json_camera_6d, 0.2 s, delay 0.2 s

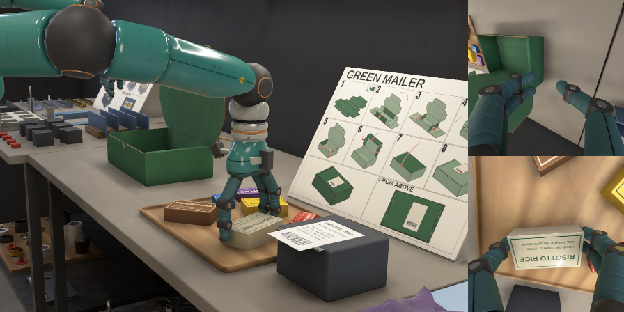R 23 114 1075, -2 97 23, 64 -16 75, 97, tips 0 -57 146, 12 56 147, -12 57 147. L -322 -182 1686, 29 94 -19, -40 30 86, 30, tips 0 24 146, 12 -23 147, -12 -23 147. Base. Camera 385, 1 -97 -23
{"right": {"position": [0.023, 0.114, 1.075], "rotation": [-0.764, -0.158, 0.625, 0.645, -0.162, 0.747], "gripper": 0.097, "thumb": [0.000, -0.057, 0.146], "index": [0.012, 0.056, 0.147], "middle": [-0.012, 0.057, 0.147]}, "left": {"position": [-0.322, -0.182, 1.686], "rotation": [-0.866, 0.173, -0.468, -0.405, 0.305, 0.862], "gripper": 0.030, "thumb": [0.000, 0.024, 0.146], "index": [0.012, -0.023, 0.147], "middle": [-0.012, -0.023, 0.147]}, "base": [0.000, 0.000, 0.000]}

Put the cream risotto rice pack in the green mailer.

{"right": {"position": [0.023, 0.070, 1.065], "rotation": [-0.764, -0.158, 0.625, 0.645, -0.163, 0.747], "gripper": 0.081, "thumb": [0.000, -0.046, 0.146], "index": [0.012, 0.047, 0.147], "middle": [-0.012, 0.048, 0.147]}, "left": {"position": [-0.322, -0.182, 1.687], "rotation": [-0.867, 0.173, -0.468, -0.405, 0.305, 0.862], "gripper": 0.030, "thumb": [0.000, 0.024, 0.146], "index": [0.012, -0.023, 0.147], "middle": [-0.012, -0.023, 0.147]}, "base": [0.000, 0.000, 0.000]}
